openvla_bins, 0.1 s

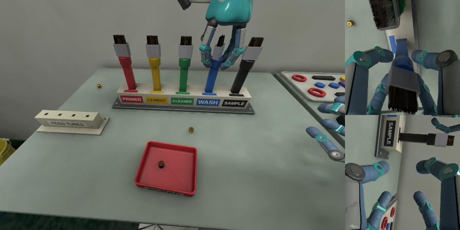R 272 4 217, -38 -45 81, 57 -80 -18, 49, tips 0 -31 123, 32 0 123, 0 32 123, -31 0 123. L 106 -133 304, -1 69 72, -54 -61 58, 36, tips 0 25 123, 25 0 123, 0 -25 123, -24 0 123. Base. Head 12 46. Camera 268, 0 -69 -72

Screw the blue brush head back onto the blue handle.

128 128 128 128 128 128 100 128 128 128 128 128 128 128 128 128 128 128 128 127 128 129 128 129 129 61 128 125 128 124 128 128 128 133 128 132 128 128 128 128 128 128 128
